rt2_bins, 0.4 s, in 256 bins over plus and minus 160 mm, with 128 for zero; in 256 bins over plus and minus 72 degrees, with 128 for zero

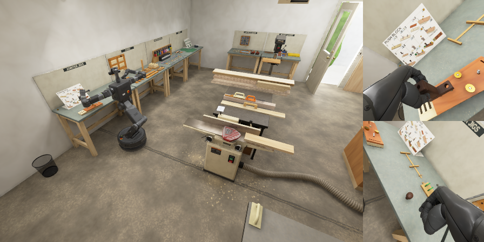R 336 -430 1067, 0 0 -100, 88 47 0, 0, tips 21 44 80, 17 48 125, 6 44 75, -10 40 67, -22 38 60. L 442 350 1026, -2 -1 -100, -99 13 2, 22, tips 14 -28 124, 23 -65 125, 5 -66 125, -10 -43 56, -22 -41 51. Base. Camera -1913 1684 2289, 36 -72 -59, -90 -44 -1

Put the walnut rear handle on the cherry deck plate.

0 128 128 128 128 128 128 255 128 128 128 128 128 128 128 128 128 128 128 128 128 128 128 128 128 104 128 128 128 235 128 128 128 128 128 128 128 128 128 128 128 128 128 128 128 128 128 128
